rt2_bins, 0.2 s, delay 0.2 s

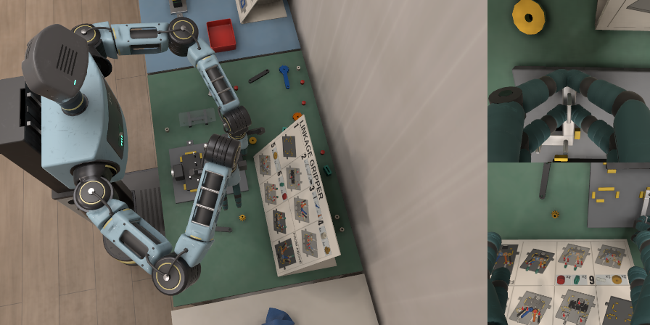R 403 -224 280, 0 0 -100, 0 100 0, 112, tips 19 -66 131, 19 66 131, -19 66 131, -19 -66 131. L 456 -26 40, -3 0 -100, 1 -100 0, 0, tips 19 4 130, 19 -6 131, -19 -6 130, -19 7 130. Base. Camera 396 -600 1371, 5 36 -93, 98 -18 -2

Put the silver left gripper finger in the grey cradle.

0 128 128 128 128 128 128 0 128 128 128 128 128 128 128 128 128 128 128 128 128 128 127 128 128 128 255 128 128 128 128 128 128 128 128 128 128 128 128 128 128 128
